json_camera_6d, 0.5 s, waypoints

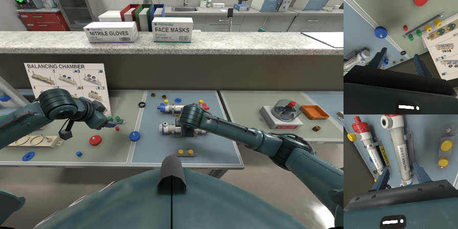R 60 51 577, 1 20 98, 0 98 -20, 65. L -267 15 515, 6 19 98, -72 -67 18, 72. Base. Head 0 48. Camera 573, 0 -67 -74
{"right": {"position": [0.060, 0.051, 0.577], "rotation": [1.000, -0.004, -0.009, 0.002, 0.979, -0.205], "gripper": 0.065}, "left": {"position": [-0.267, 0.015, 0.515], "rotation": [-0.689, 0.717, -0.099, -0.722, -0.669, 0.176], "gripper": 0.072}, "base": [0.000, 0.000, 0.000], "head": [0.000, 0.837]}

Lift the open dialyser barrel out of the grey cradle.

{"right": {"position": [0.065, 0.072, 0.654], "rotation": [1.000, 0.009, -0.024, -0.013, 0.980, -0.199], "gripper": 0.065}, "left": {"position": [-0.267, 0.015, 0.516], "rotation": [-0.689, 0.717, -0.100, -0.722, -0.669, 0.176], "gripper": 0.072}, "base": [0.000, 0.000, 0.000], "head": [-0.003, 0.836]}
